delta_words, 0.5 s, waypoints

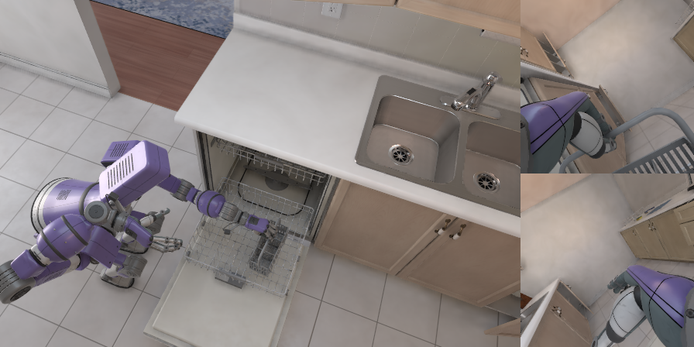R -230 1111 501, 85 35 40, 42 0 -91, 96, tips 15 -12 123, 21 106 124, 4 106 125, -13 107 122. L 112 1588 669, 63 74 -25, -69 68 27, 0, tips 15 -37 124, 21 -49 125, 5 -48 123, -12 -53 121. Camera 2114, 3 84 53, 100 -4 0

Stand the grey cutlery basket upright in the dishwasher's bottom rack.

R right 0 L left 6 down 86 away 6 ccw 1t503487496i499505498m499501499r500500500
